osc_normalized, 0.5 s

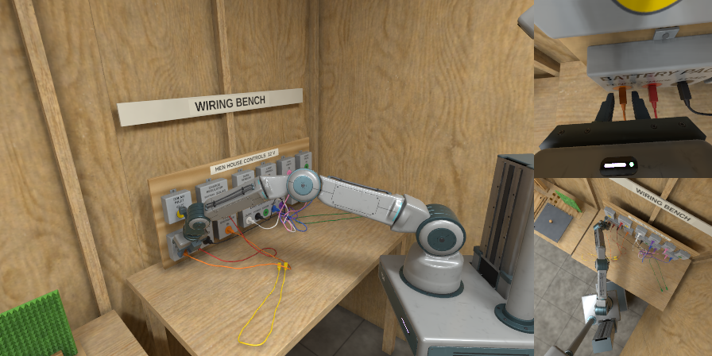R 854 -163 77, 45 -37 -81, -64 -76 0, 31. Base. Camera 447 765 658, 9 -95 -31, -100 -8 -5

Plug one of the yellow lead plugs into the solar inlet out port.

[-0.110, 0.095, 0.503, 0.000, 0.000, 0.000, 0.44, 0.000, 0.000, 0.000]
